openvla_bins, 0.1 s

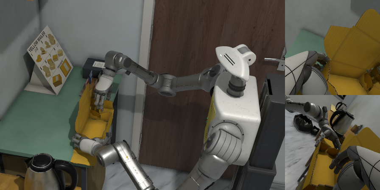R -191 47 2026, -9 82 56, -45 47 -76, 55, tips 12 12 135, 25 86 135, 7 81 134, -11 44 70. L -240 201 1927, 9 -15 99, 99 12 -7, 104, tips 9 10 131, 27 -123 127, 10 -124 129, -12 -118 128. Base. Camera 1347, 8 -81 -58

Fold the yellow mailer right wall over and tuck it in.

129 115 130 130 129 128 71 128 118 128 128 134 128 128 134 129 128 128 128 128 128 128 128 128 128 251 128 128 128 128 128 128 128 128 128 128 128 128 128 128 128
